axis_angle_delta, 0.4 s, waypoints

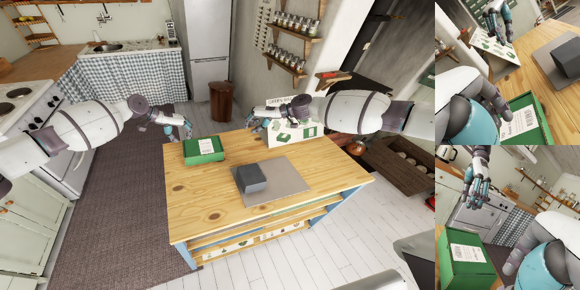R 693 -325 227, 22 34 -92, 54 74 40, 8, tips 21 38 153, 24 78 155, 9 54 93. L 725 23 204, 3 -16 -99, -14 98 -16, 43, tips 21 -26 153, 30 -90 154, 6 -90 154. Base. Head -13 45. Camera 107 -18 751, 69 -16 -71, -22 -97 0

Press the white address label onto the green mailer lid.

right position: -0.1 0.0 -0.3; rotation: -0.43 -0.79 -0.43 0.3; gripper: 0.8; thumb: 0.0 0.0 0.0; index: 0.0 -0.1 0.0; middle: 0.0 0.0 0.0
left position: 0.6 7.2 2.2; rotation: -0.47 0.06 0.88 4.8; gripper: 4.4; thumb: 0.0 0.1 0.0; index: 0.0 0.0 0.0; middle: 0.0 0.0 0.0
base: 0.0 0.0 0.0
head: -0.2 0.0
